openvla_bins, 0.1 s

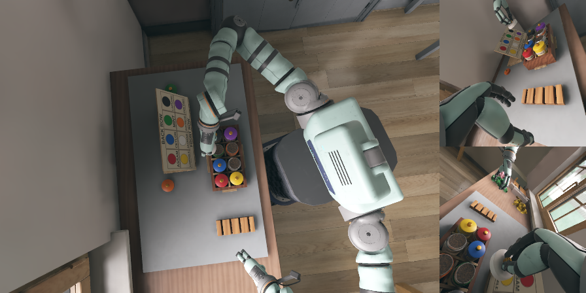R -34 1 890, -1 13 99, -25 96 -13, 5, tips 12 31 105, 18 50 106, 3 49 105. L 106 381 895, 0 15 99, 79 61 -9, 59, tips 13 -3 105, 18 -75 105, 3 -75 105. Base. Camera 1105, 0 -14 -99

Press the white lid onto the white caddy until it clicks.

147 138 135 128 125 104 0 128 128 128 128 128 128 128 128 128 128 128 128 128 128 128 188 128 128 128 128 128 128 128 128 128 128 128 128
